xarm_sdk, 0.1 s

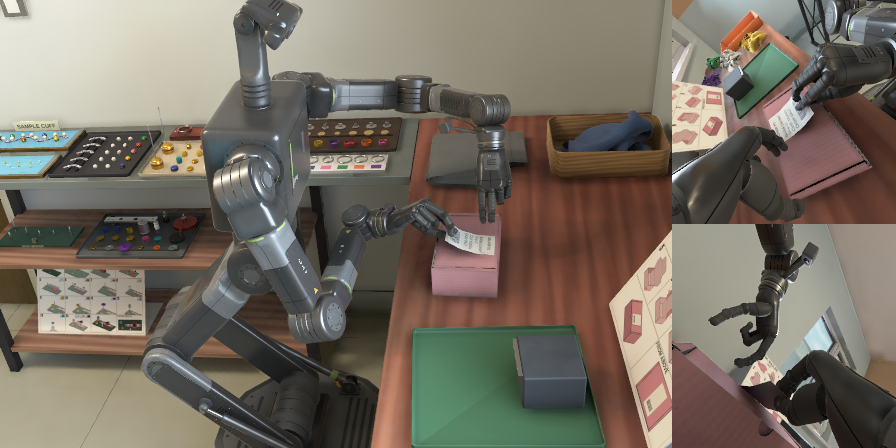R 410 -10 107, 84 -37 -41, 43 -1 90, 0, tips 15 39 124, 25 50 126, 6 52 124, -10 43 56, -22 42 51. L 492 87 118, 1 20 -98, -5 98 20, 70, tips 15 -4 125, 24 -89 125, 6 -89 126, -10 -40 66, -21 -39 59. Base. Camera 488 -1522 1083, -18 83 -52, 98 15 -10
right.set_servo_cartesian([410.3, -9.9, 107.3, 114.3, 8.7, 70.2])
right.set_gripper_position(0)
right.move_thumb(15.0, 39.4, 123.9)
right.move_index(24.8, 50.2, 125.7)
right.move_middle(6.0, 51.6, 124.4)
right.move_ring(-10.5, 42.6, 56.0)
right.move_little(-21.7, 41.5, 50.6)
left.set_servo_cartesian([491.6, 87.3, 117.9, 168.4, 1.1, -177.5])
left.set_gripper_position(619)
left.move_thumb(15.0, -4.4, 124.6)
left.move_index(23.9, -89.5, 125.3)
left.move_middle(6.1, -89.2, 125.7)
left.move_ring(-9.8, -40.0, 65.8)
left.move_little(-21.2, -39.5, 59.0)
base.move(0.0, 0.0, 0.0)

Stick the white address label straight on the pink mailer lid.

right.set_servo_cartesian([410.1, -9.3, 107.3, 114.3, 8.7, 70.2])
right.move_thumb(16.2, 45.9, 121.8)
right.move_index(23.5, 46.5, 124.7)
right.move_middle(5.7, 47.6, 122.4)
right.move_ring(-10.7, 42.8, 55.8)
right.move_little(-21.9, 41.5, 50.4)
left.set_servo_cartesian([489.6, 58.5, 114.8, 168.3, 1.1, -177.5])
left.set_gripper_position(620)
left.move_thumb(14.9, -3.9, 124.6)
left.move_index(23.9, -89.5, 125.2)
left.move_middle(6.3, -88.9, 124.9)
left.move_ring(-9.8, -39.9, 65.7)
left.move_little(-21.0, -39.5, 59.1)
base.move(-0.2, -0.1, 0.0)
